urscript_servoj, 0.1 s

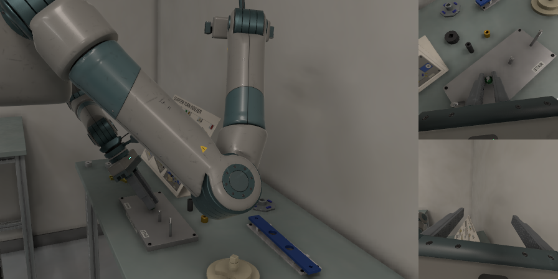R joints 37 27 -21 131 -109 57 -1, 557 -11 551, 39 92 -7, 92 -39 -3, 128. L joints 26 42 -91 130 -6 -70 -116, 360 90 39, 49 -31 -82, -53 -85 0, 20. Torso joints 935. Base. Camera 26 -990 592, 41 86 -30, 91 -42 4
servoj([0.6504, 0.4737, -0.3621, 2.2948, -1.8988, 0.9945, -0.0186]) # right
rq_move(0) # right
servoj([0.4472, 0.7389, -1.5877, 2.2703, -0.1080, -1.2203, -2.0284]) # left
rq_move(214) # left
set_torso([0.935])
set_base([0.000, 0.000, 0.0000])

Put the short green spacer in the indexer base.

servoj([0.4424, 0.7355, -1.5892, 2.2542, -0.1144, -1.2089, -2.0259]) # left
rq_move(255) # left
set_base([0.000, 0.000, 0.0003])
